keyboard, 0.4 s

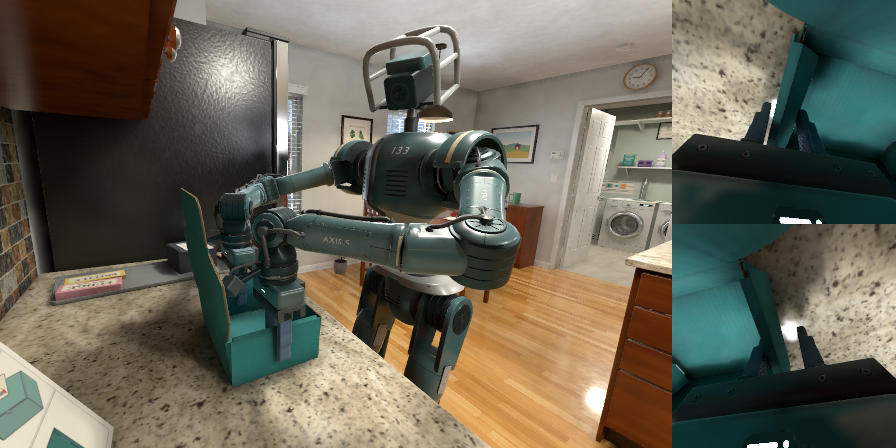R -218 310 667, 0 100 0, -56 0 83, 36. L -89 311 474, 1 100 -2, -56 2 83, 36. Base. Camera 1266, 1 19 98, 100 -3 0

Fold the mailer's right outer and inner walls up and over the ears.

R> r1 z31 L> r1 x2
